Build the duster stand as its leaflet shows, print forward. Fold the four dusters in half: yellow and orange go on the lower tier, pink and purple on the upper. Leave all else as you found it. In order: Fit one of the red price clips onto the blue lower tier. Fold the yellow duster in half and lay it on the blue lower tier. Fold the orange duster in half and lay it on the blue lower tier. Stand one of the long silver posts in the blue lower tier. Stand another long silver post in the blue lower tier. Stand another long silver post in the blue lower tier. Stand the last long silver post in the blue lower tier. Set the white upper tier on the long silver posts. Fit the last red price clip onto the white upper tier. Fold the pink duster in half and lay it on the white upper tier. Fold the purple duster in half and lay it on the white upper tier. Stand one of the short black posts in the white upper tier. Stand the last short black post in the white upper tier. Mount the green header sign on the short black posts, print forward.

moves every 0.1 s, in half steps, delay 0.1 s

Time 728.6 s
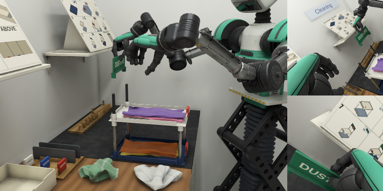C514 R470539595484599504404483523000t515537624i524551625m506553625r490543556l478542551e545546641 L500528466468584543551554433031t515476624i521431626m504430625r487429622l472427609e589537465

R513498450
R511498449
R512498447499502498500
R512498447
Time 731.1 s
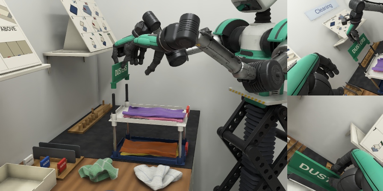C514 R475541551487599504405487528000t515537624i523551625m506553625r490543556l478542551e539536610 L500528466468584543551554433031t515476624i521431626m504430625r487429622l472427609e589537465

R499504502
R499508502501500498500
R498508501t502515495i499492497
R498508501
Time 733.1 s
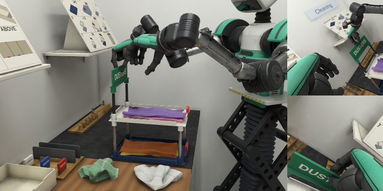C514 R474546552489599504405488531000t515537624i524551625m506553625r490543556l478542551e540538610 L500528466468584543551554433031t515476624i521431626m504430625r487429622l472427609e589537465

R502508501
R500510500
R500510500
R500512500
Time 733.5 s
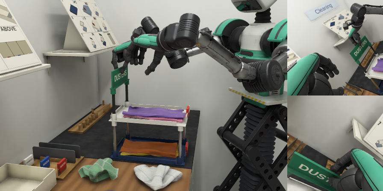C514 R474548552489599504406488532000t515537624i524551625m506553625r490543556l478542551e540539610 L500528466468584543551554433031t515476624i521431626m504430625r487429622l472427609e589537465

R502510501
R502508501
R500504500
R500504500
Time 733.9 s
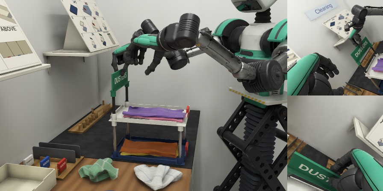C514 R474550552489599504406488532000t515537624i524551625m506553625r490543556l478542551e540541610 L500528466468584543551554433031t515476624i521431626m504430625r487429622l472427609e589537465

hold
R502502501
hold
hold
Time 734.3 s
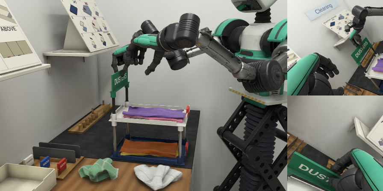C514 R474551552489599504406488532000t515537624i524551625m506553625r490543556l478542551e541541610 L500528466468584543551554433031t515476624i521431626m504430625r487429622l472427609e589537465

hold
R500502500
R500504500
R500506500
R500506500
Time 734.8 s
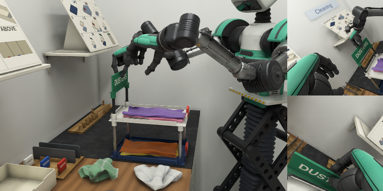C514 R474552552489599504406488532000t515537624i524551625m506553625r490543556l478542551e541541611 L500528466468584543551554433031t515476624i521431626m504430625r487429622l472427609e589537465

R499508502
R501510502
R500512500
R500512500
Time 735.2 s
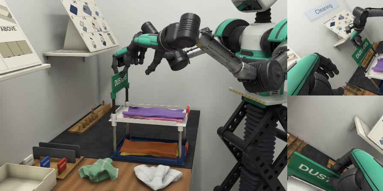C514 R474552552488599503406488532000t514537624i524551625m506553625r490543556l478542551e541542611 L500528466467584543551554433031t515476624i521431626m504430625r487429622l472427609e589537465

hold
R498512501
hold
hold
R500514500t504519493i496490495m500492496l500500501 L498500499
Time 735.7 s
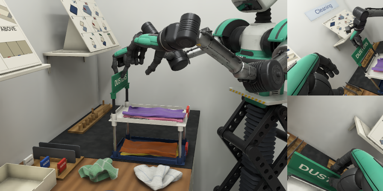C514 R474552552488599503406488532000t514537624i524551625m506553625r490543556l478542551e541542611 L500528466467584543551554433031t515476624i521431626m504430625r487429622l472427609e589537465

R500516500501500498500t505531485i495484492m499486493r500500501
Rt507539478i494480489m499482489
R498518501i495479489r499500500
R498520501t507539478i495478488m496482489r500500499
R498522501t508538478m498481488l500500499
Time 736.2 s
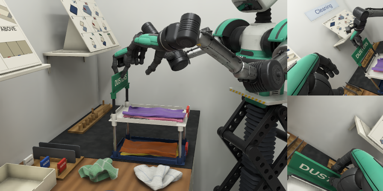C514 R474552552488599503406488532000t514538624i523551625m506553625r490543557l478542552e541542611 L500528466467584543551554433031t515476624i521431626m504430625r487429622l472427609e589537465

R498524501r500500499
R498526501
R498528501t506539478i494480490
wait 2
R496530501
R496532501
R498534501
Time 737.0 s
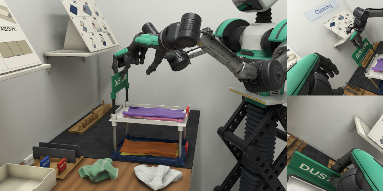C514 R474553552487599503406487532000t514539623i523551625m506553625r490543556l478542551e541543611 L500528466467584543551554433031t515476624i521431626m504430625r487429622l472427609e589537465

R498536501
R496540501
R496542501
R496544501
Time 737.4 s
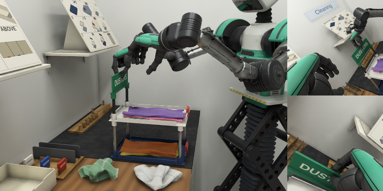C514 R474553552487599503406487532000t514539623i523551625m506553624r490543556l478542551e541543611 L501528466467584543551554433031t515476624i521431626m504430625r487429622l472427609e589537465

R495546503
R493548502
R495550503
hold
hold
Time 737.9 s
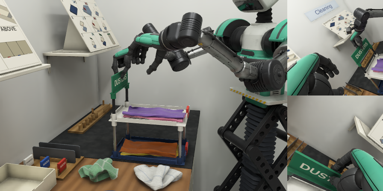C514 R474553552486599502406486532000t514540623i524552626m507554624r490543556l478542551e541543611 L501528466467584543551554433031t515476624i521431626m504430625r487429622l472427609e589537465

hold
R493546502t506531484i495482491m498483491
R493542502t505526488i496485493m499486493
R496536501t504522491i496487495m499488495
R498528501t503519493i497488495m497489496
R498520501t503517494i499488495m496490496
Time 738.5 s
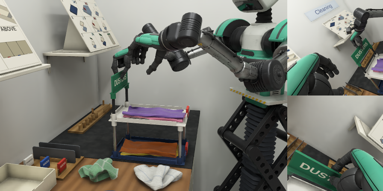C514 R474553552487599503406487532000t514540623i522553626m509554625r490543556l478542551e541543611 L501528466467584543551554433031t515476624i521431626m504430625r487429622l472427609e589537465

R498514501t503515494
R498508499t503514495i498490496
R500502500m499491496e497494503
R500498500t503514495
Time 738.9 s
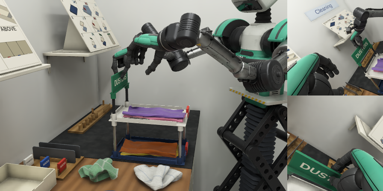C514 R474553552488599503406488532000t514539623i524553626m506555625r490543556l478542551e541543611 L500528466467584543551554433031t515476624i521431626m504430625r487429622l472427609e589537465

R499496502t502513495
Ri497491497
Rt502513496
hold
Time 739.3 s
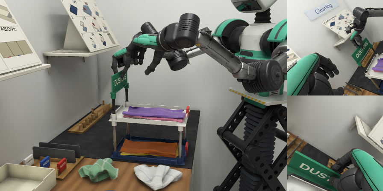C514 R474553552489599504406488532000t514539623i524552626m506554626r490543556l478542551e541542611 L499528466468584543551554433031t515476624i521431626m504430625r487429622l472427609e589537465

hold
hold
hold
R500500500
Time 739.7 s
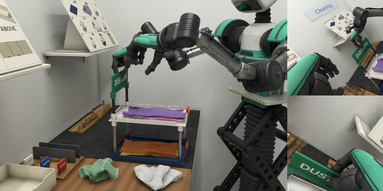C514 R474552552489599504406488532000t514538624i523552626m506554626r490543556l478542551e541542611 L500528466468584543551554433031t515476624i521431626m504430625r487429622l472427609e589537465

R500502500m500493496
hold
hold
hold
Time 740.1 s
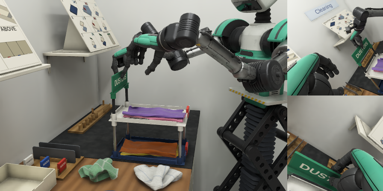C514 R474553552489599504406488532000t514538624i523552626m507554626r490543556l478542551e541542611 L500528466468584543551554433031t515476624i521431626m504430625r487429622l472427609e589537465

R500500500
R500498500i499492496
R500496500
R500494500i498492497
R502494501
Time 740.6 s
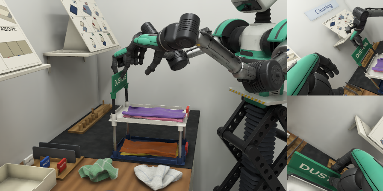C514 R474552552489599504406488532000t514538624i524552626m507554626r490543556l478542551e541541611 L500528466468584543551554433031t515476624i521431626m504430625r487429622l472427609e589537465

R502494501
hold
hold
hold
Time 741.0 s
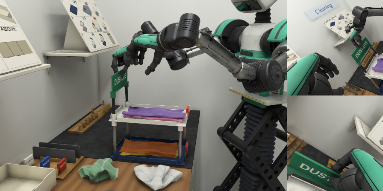C514 R474551552489599504406488532000t514539624i524553626m507555626r490543556l478542551e541541611 L500528466468584543551554433031t515476624i521431626m504430625r487429622l472427609e589537465

R500502500
hold
R500506500
R500508500
R502508501
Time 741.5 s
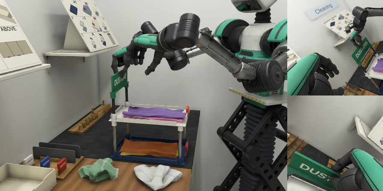C514 R474552552489599504406488532000t514539624i524553626m507555626r490543556l478542551e541541611 L500528466468584543551554433031t515476624i521431626m504430625r487429622l472427609e589537465

R501508502
R499510502
hold
R498510499
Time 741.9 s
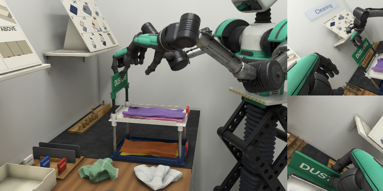C514 R474553552489599503406488532000t514539624i524553626m507555626r490543556l478542551e541542611 L500528466467584543551554433031t515476624i521431626m504430625r487429622l472427609e589537465

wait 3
R499506502t501507498i499496499m499496499
R500500500t500501500i500499500m500499500
Rt500499500i500501500m500501500
Rt500498500i500502500m500501499
